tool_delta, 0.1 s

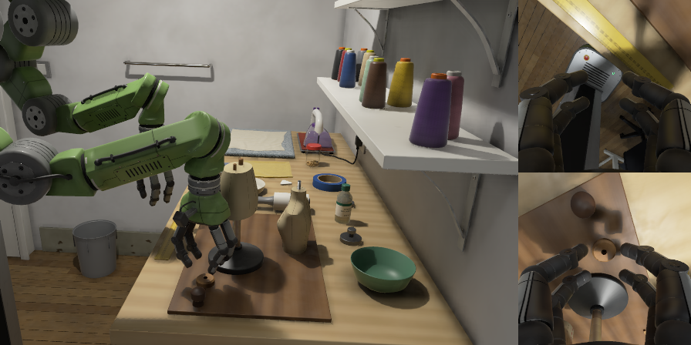R -92 443 733, 0 100 0, -92 0 39, 36, tips 19 -26 147, 18 26 146, -18 26 146, -18 -26 146. L -245 408 974, 0 100 0, 60 0 -80, 39, tips 18 27 147, 18 -27 146, -18 -27 146, -18 27 147. Base. Camera 1410, 1 33 94, 100 -4 0

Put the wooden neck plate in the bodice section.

R500500500500500500501t500500500i500500500m500500500r500500500 L500500500500500500501t500500500i500500500m500500500r500500500 B500500500
